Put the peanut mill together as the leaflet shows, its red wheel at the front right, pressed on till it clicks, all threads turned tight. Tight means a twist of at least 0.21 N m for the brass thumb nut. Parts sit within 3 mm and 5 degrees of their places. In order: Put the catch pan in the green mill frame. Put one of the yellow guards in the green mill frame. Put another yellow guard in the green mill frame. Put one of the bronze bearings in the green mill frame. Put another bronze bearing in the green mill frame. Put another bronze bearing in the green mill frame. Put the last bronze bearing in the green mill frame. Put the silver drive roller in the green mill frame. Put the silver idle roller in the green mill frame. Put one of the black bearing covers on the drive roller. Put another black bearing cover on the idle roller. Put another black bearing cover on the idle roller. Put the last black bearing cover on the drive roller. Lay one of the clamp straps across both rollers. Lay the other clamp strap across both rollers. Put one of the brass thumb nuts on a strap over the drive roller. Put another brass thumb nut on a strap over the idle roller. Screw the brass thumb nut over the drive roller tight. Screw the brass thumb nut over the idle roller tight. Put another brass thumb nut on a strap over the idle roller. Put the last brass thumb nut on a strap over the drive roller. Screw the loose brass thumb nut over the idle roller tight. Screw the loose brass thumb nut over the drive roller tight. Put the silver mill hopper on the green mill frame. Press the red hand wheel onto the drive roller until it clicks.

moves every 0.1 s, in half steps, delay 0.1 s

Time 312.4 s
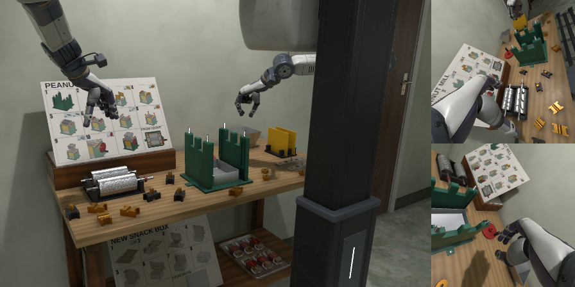C516 R535566581493598520405487529019t515530625i523564625m506564625r490541566l479539559e643510558 L422556493500600500462500408096t515512623i521394624m504394625r487393622l472396602e427465404

R570522587507464497500
R554522566507470497500e506432532
R542524549505474498500
R539524548507474497500
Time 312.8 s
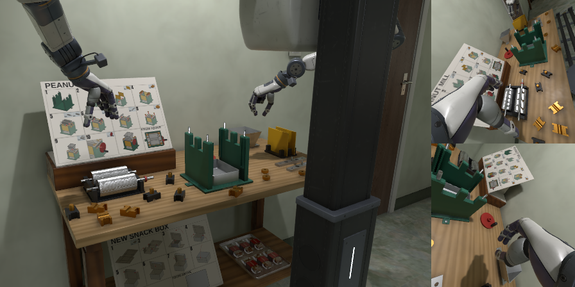C516 R549570598491597523401489505019t515530625i523564625m506564625r490541566l479539559e648492565 L422556493499600500462500408096t515512623i521394624m504394625r487393622l472396602e427465404

R541528547507472497500
R541530547506470495500e496518495
R540532545506468495500e495540485
R540532545507468497500e491548484
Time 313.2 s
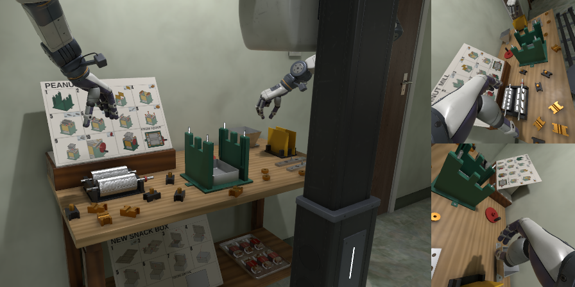C516 R557575608489596526401493486019t515530625i523564625m506564625r490541566l479539559e647489567 L421556493500600500462500408096t515512623i521394624m504394625r487393622l472396602e427465404

R545536552509464496500e480548489
R555544563511458495500e465546500
R555544563511458495500
R543534551509466496500
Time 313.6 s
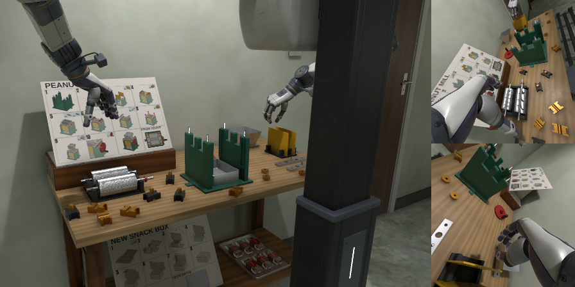C516 R567582619485595528408497462019t515530625i523564625m506564625r490541566l479539559e643499565 L422556493499600500462500408096t515512623i521394624m504394625r487393622l472396602e427465404

R526520532505478498500
hold
R503502503
hold
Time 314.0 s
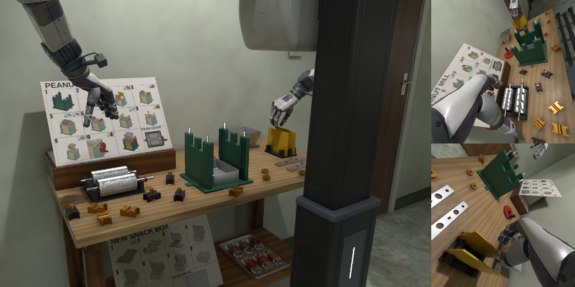C516 R573587626481594529415499447019t515530625i523564625m506564625r490541566l479539559e637503567 L422556493500600500462500408096t515512623i521394624m504394625r487393622l472396602e427465404

hold
R500512500
R500524500
R502536499
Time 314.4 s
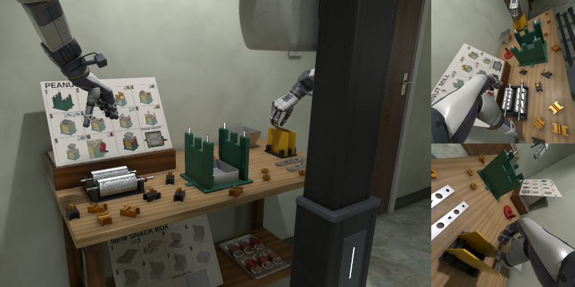C516 R573588626482594529415500447019t515530625i523564625m506564625r490541566l479539559e637503567 L422556493500600500462500408096t515512623i521394624m504394625r487393622l472396602e427465404

R502538499
R501538497
R500532500502502499500
R500518500
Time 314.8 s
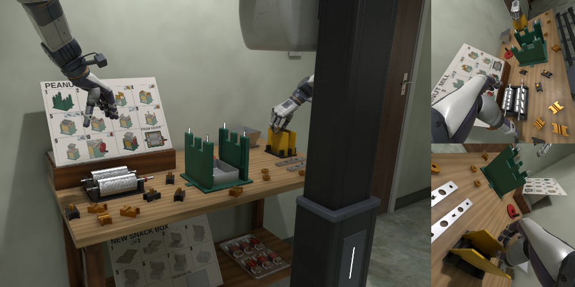C516 R573595626481594529415500447019t515530625i523564625m506564625r490541566l479539559e633508566 L422556493500600500462500408096t515512623i521394624m504394625r487393622l472396602e427465404

R500506500
hold
Rt500506500i500495500m500496500
hold
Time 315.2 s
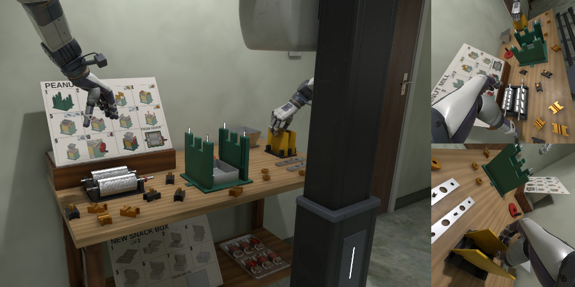C516 R573597626482594530415500448019t515530625i523564625m506564625r490541566l479539559e632509566 L422556493500600500462500408096t515512623i521394624m504394625r487393622l472396602e427465404

Rt500506500i500495500m500496500
Rt500506500i500495500m500496500
Rt500505500i500495500m500496500
Rt500506500i500494500m500496500
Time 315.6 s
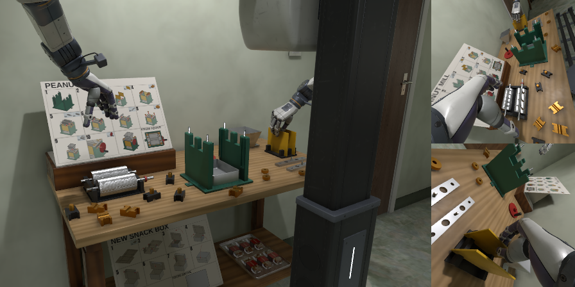C516 R573597626482594530415500447005t515538625i524557626m506558625r490541566l479539559e632509566 L422556493500600500462500408096t515512623i521394624m504394625r487393622l472396602e427465404

R500498500t500503499m500495500
R500484500t500501499i500499499m500495500
R501468502t500510497i499494498m500497499
R501456502t502527489i497487495m499492495r500500498l500500498
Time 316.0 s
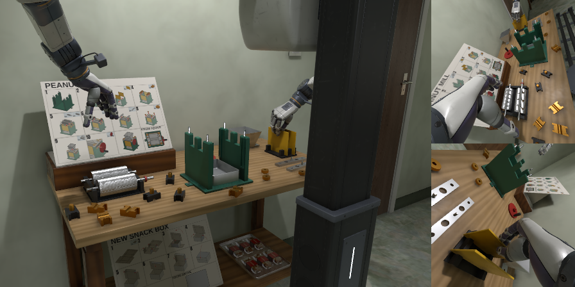C516 R573596626482594530415500447001t515538625i524554626m506554626r490541566l479539559e632508566 L422556493500600500462500408096t515512623i521394624m504394625r487393622l472396602e427465404

R500458500t505540478i495480491m499485490r500500497
R500472500t506542475i494477489m499481488l501500497
Rm500481488r500500497
R500498500i494477488r500500497l501501498
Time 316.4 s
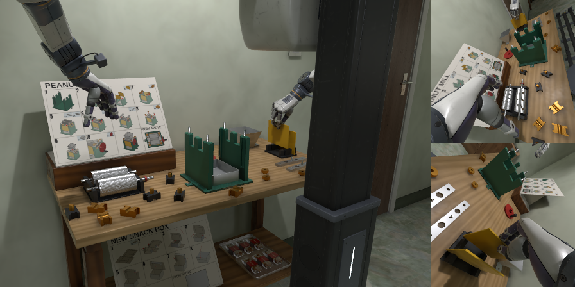C516 R573589626482594530415501447000t514541624i524554626m504554625r490541563l479539557e637504566 L422556493500600500462500408096t515512623i521394624m504394625r487393622l472396602e427465404

Rl500500498
Rr500500497l500500498
R492496497500504500500
R477490488500510500500r500501497l500501498e510488502
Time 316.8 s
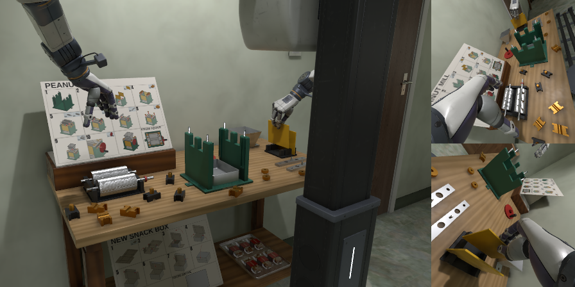C516 R573589626482594530415500448000t514541624i524553626m506554625r490540560l479540554e637504566 L422556493500600500462500408096t515512623i521394624m504394625r487393622l472396602e427465404

R453482479500522500500e516482502
R431472470500534500500e519478503
R420468464499538503500r500501498l500501498e514474507
R423468465499536503500e505470515
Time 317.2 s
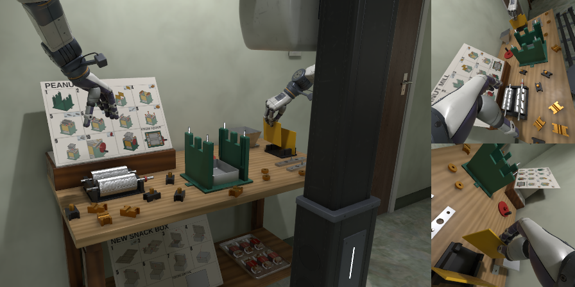C516 R561584621489594533406500466000t514541624i524553626m506554625r490541557l478541552e640500567 L422556493500600500462500408096t515512623i521394624m504394625r487393622l472396602e427465404

R429470469499534503500e496472520
R433472469499532503500r500501499e490486516
R433474469499532503500e488508503
R431474468499532503500e482534490
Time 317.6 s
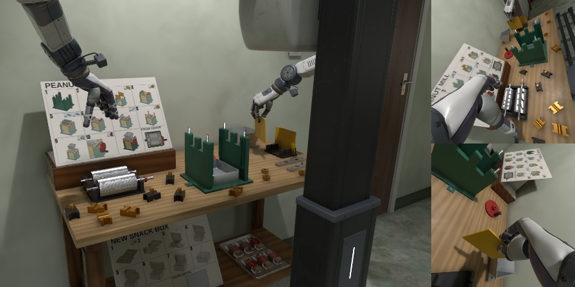C516 R549579616494594534401499485000t514541624i524553626m506554625r490542556l478542551e639496570 L421556493500600500462500408096t515512623i521394624m504394625r487393622l472396602e427465404

R431472470501534502500
R426470468501538502500
R407462459501546502500
R389456449501554502500
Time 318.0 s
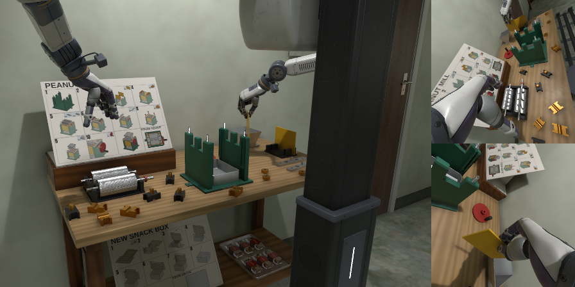C516 R532573608503594534401498514000t514541624i524553626m506554625r490543556l478542551e631509567 L422556493499600500462500408096t515512623i521394624m504394625r487393622l472396602e427465404

R382450443502560504500
R389452445503558503500
R406458448503550501500
R427466456502540499500
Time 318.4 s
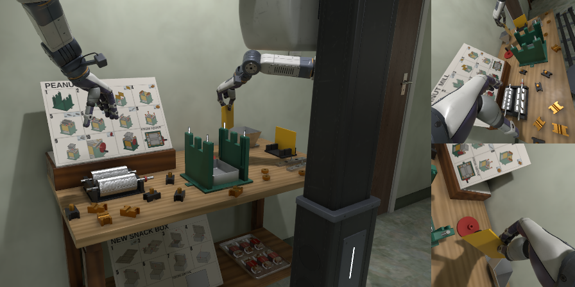C516 R511563597513594532413495550000t514541624i524553626m506554625r490543556l478542551e608524561 L421556493500600500462500408096t515512623i521394624m504394625r487393622l472396602e427465404

R450478468502528499500e420520488
R462484475500520500500
R469486481500516500500
R467486475500518500500
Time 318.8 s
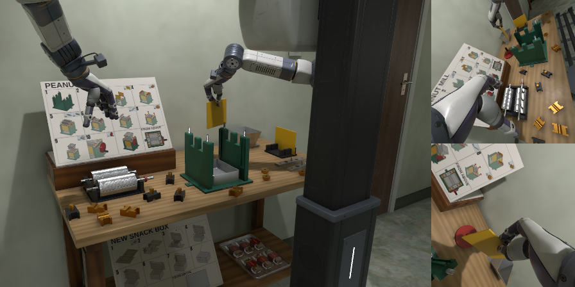C516 R502559591518594529423495564000t514541624i524553626m506554625r490543556l478542551e594528558 L422556493500600500462500408096t515512623i521394624m504394625r487393622l472396602e427465404

R455482463502524499500
R447474445502532499500e411502479
R446470419503538501500e402500467
R460472402503538501500e411506454
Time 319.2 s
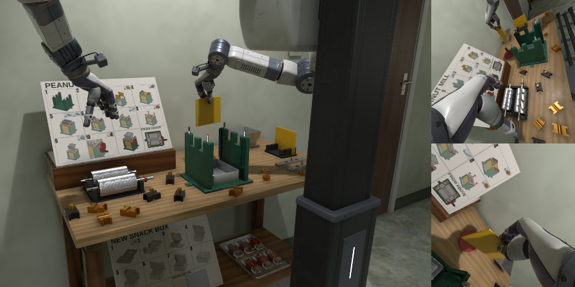C516 R493555581524594526438494578000t514541624i524553626m506554625r490543556l478542551e578529554 L421556493499600500462500408096t515512623i521394624m504394625r487393622l472396602e427465404

R490484399501526502500e447516451
R517498416500514500500
R522514446
R513520475499502498500
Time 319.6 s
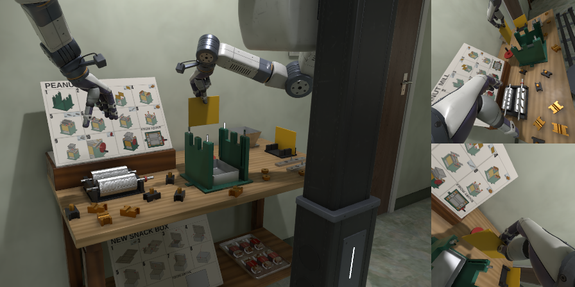C516 R493554564526594523448493585000t514541624i524553626m506554625r490543556l478542551e572532546 L421556492500600500462500408096t515512623i521394624m504394625r487393622l472396602e427465404

R504516494t509541475
R499506498
hold
hold
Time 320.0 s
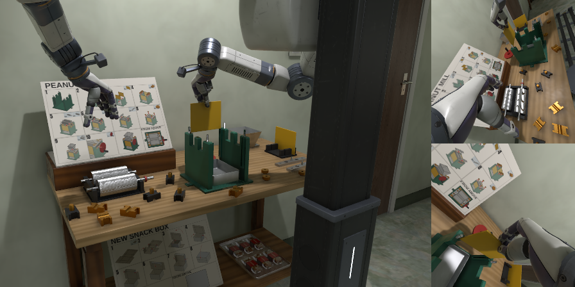C516 R493556563527594523449494586000t513541624i524553626m506555625r490543556l478542551e573533545 L421556493500600500462500408096t515512623i521394624m504394625r487393622l472396602e427465404

R502498499501504502500
R501496502503506503500
R501494502505508502500
R501494502504508500500
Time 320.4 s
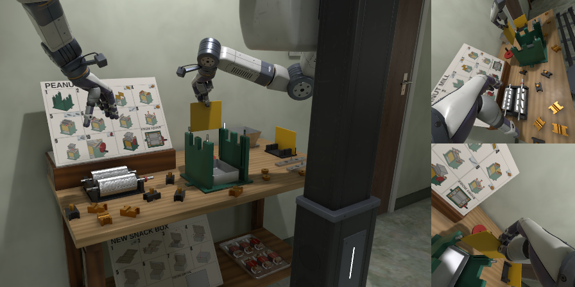C516 R494555563526594524451492587000t513541624i524553626m506555625r490543556l478542551e572533544 L422556493499600500462500408096t515512623i521394624m504394625r487393622l472396602e427465404

hold
hold
Rt510541475m499480487
hold
hold
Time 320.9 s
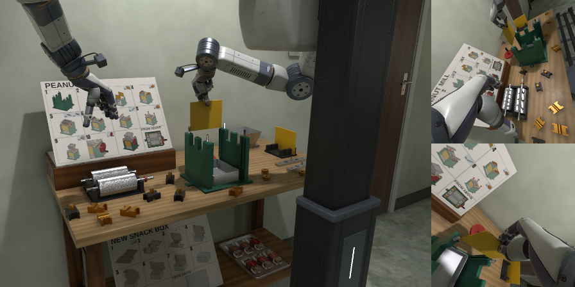C516 R494555563527593524454491588000t514541624i524553626m506554625r490543556l478542551e572533544 L422556493500600500462500408096t515512623i521394624m504394625r487393622l472396602e427465404

R498500501503500501500
hold
R500510500
R502520499
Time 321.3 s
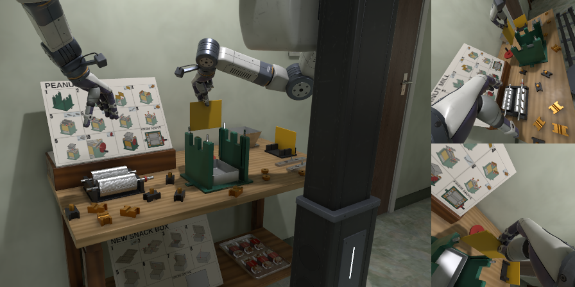C516 R494555563527593525454490588000t514541624i524553626m506554625r490543556l478542551e572533544 L421556493500600500462500408096t515512623i521394624m504394625r487393622l472396602e427465404

R502526499
R500524500
R500516500
R500506500
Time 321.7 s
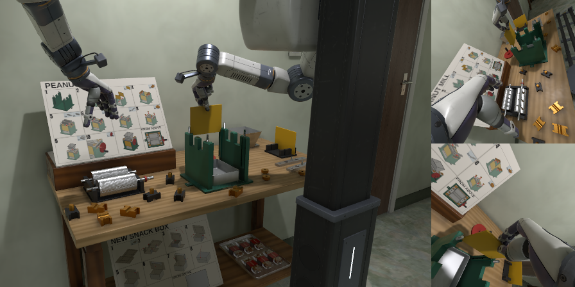C516 R494560563527593525454490588000t514541624i524553626m506554625r490543556l478542551e573534543 L422556493500600500462500408096t515512623i521394624m504394625r487393622l472396602e427465404

hold
hold
R500512500t511541475
R500528500
R500546500
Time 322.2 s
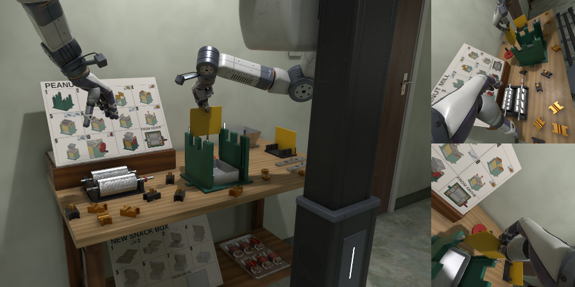C516 R494562563527593525454490588000t514541624i524553626m506554625r490543556l478542551e573535542 L422556493500600500462500408096t515512623i521394624m504394625r487393622l472396602e427465404

R500556500e510506493
R500564500
R500564500
R500556500
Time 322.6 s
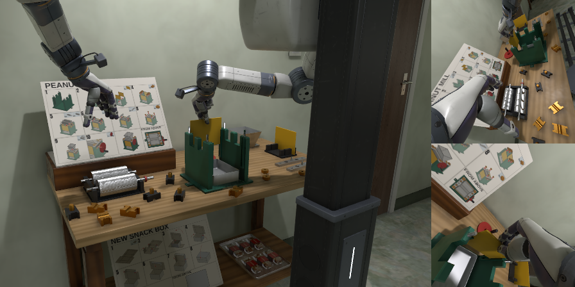C516 R494574563527593525454490588000t514541624i524553626m506554625r490543556l478542551e575536540 L422556493500600500462500408096t515512623i521394624m504394625r487393622l472396602e427465404

R500544500
R500534500
R500528500t509533484i495483492m499484491
Rt503512496i498494498m500494497
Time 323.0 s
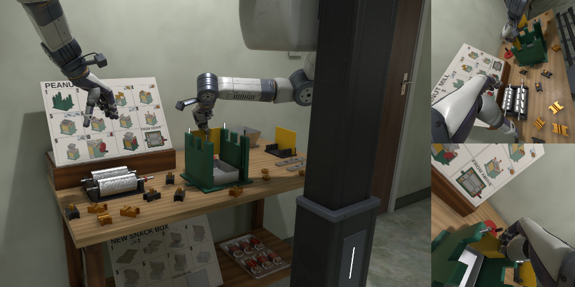C516 R494582563527593525454490588000t514541624i524552626m506554625r490543556l478542551e576537538 L422556493500600500462500408096t515512623i521394624m504394625r487393622l472396602e427465404

Rt500499500i498501500m500501500
Rt499498499i497504500m500503500
R500498500t500496500i500505500m500505500
R500484500t501491499i500510500m500509500r500500503l500499504
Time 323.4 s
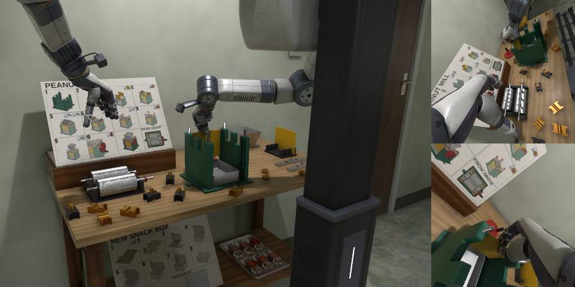C516 R494583563527593525454489588003t514538625i524555626m506557625r490543556l478542551e576537538 L422556493500600500462500408096t515512623i521394624m504394625r487393622l472396602e427465404

R500468500t501492500i499507500m500507500r500499504l500499503
R500458500t501496500m500502500r500498507l501498506
R500460500m500498500r500499504l500500503e496492515
R500474500i500499500r499500504l500500503
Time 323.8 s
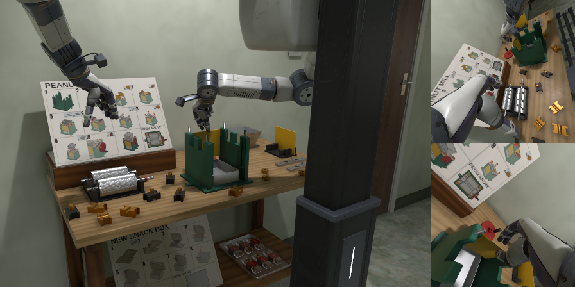C516 R494575563527593525454489588017t515531624i523563626m506563625r490541562l478540556e575536540 L422556493500600500462500408096t515512623i521394624m504394625r487393622l472396602e427465404

Rt500501500r500500502l500500502
Rr500500502
Rr500500502
Rl501500501
R500498500r500499501
Rr500499501e499508503 L500498500e503506497
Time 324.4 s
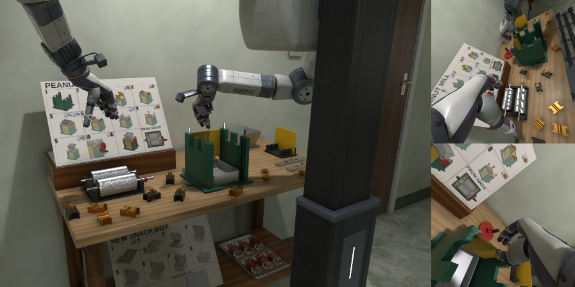C516 R494574563527593525454490588015t515532624i523562626m506562625r490541565l478540559e575536540 L422556493500600500462500408096t515512623i521394624m504394625r487393622l472396602e427465404

Rl500499501e497518503 Le505514491
Re496526506 Le506524489
Re494530507 Le507528486
Re493532510 Le509532485
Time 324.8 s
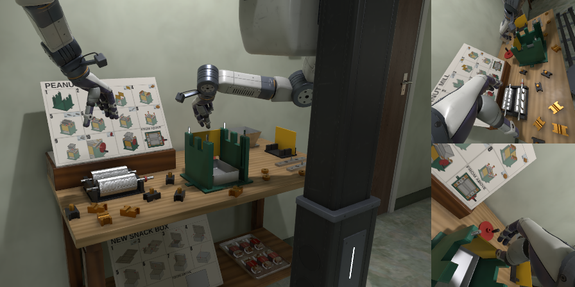C516 R494574563527593525454489588015t515532625i523562626m506562625r490540566l479539560e575539541 L422556493500600500462500408096t515512623i521394624m504394625r487393622l472396602e427468403

Re493532508 Le507532486
Re493528508 L500502500e507528490
Re494520505 Le504522494
R498500501
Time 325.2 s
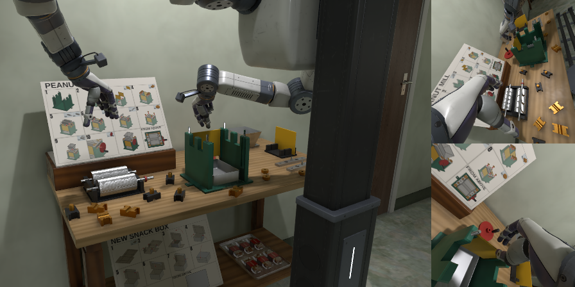C516 R494574563527593525454490588015t515532625i523562626m506562625r490540566l479539560e574546543 L421556493499600500462500408096t515512623i521394624m504394625r487393622l472396602e429475400

hold
hold
hold
hold
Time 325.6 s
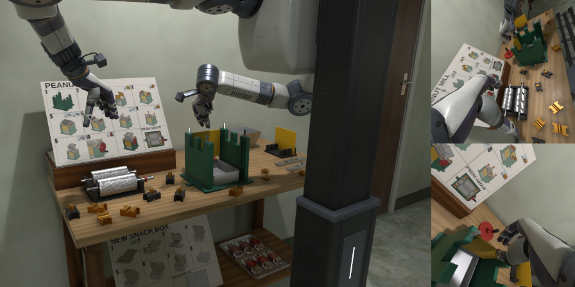C516 R494574563527593525454490588015t515532625i523562626m506562625r490540566l479539560e573546543 L421556493500600500462500408096t515512623i521394624m504394625r487393622l472396602e429475400

R506486504498492501500t500498500i500502500m500502500
R515472513496482502500
R535466535495470502500
R557472553493462503500
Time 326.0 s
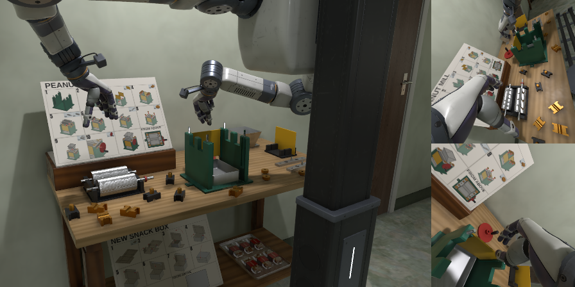C516 R495571565524594526447490584018t515530625i523563626m506563625r490540566l479539560e576546545 L421556493500600500462500408096t515512623i521394624m504394625r487393622l472396602e429475400

R571480565491460504500
R571488565491464504500
R556494551494472505500
R539498537497480503500e570476528
